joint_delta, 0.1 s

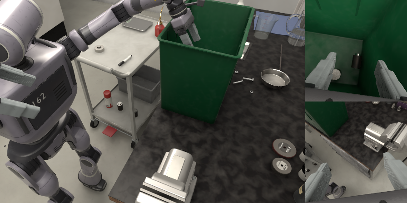R joints 133 51 -65 96 -60 95 20, 350 -187 512, 49 53 -69, 72 -69 -2, 94. L joints 124 51 -94 69 -87 87 17, 574 392 365, 54 -3 -84, -3 -100 1, 70. Torso joints 424. Camera 739 -416 870, -27 64 -72, 92 39 0

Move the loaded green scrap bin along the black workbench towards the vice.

R500500500499500500500500 L531497521527466469542500
